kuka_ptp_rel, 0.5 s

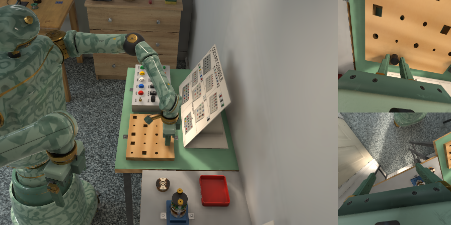R joints 147 59 -120 111 -103 116 -173, 425 -308 259, 0 0 -100, 0 100 0, 110. L joints 107 17 -121 70 131 -79 86, 583 136 21, -1 1 -100, -28 96 1, 27. Torso joints 297. Base. Camera 763 -707 969, -15 72 -68, 96 26 5

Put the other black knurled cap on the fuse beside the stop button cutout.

L: PTP_REL {A1 -0.10, A2 -0.14, A3 0.07, A4 -0.34, A5 0.15, A6 -0.19, A7 -0.13}
L: GRIP(19.6)
